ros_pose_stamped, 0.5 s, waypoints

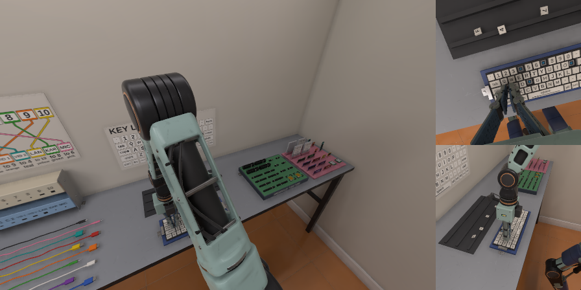R 433 9 38, -1 -1 -100, -17 -99 1, 7. Camera -7 84 715, 68 -47 -56, -57 -82 0
pose: {position: {x: 0.4334, y: 0.0086, z: 0.0378}, orientation: {x: 0.996, y: -0.084, z: -0.003, w: 0.003}}
gripper: {position: 0.0066}

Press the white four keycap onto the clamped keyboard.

pose: {position: {x: 0.4988, y: -0.0127, z: 0.0647}, orientation: {x: 0.997, y: -0.071, z: -0.006, w: 0.001}}
gripper: {position: 0.0252}
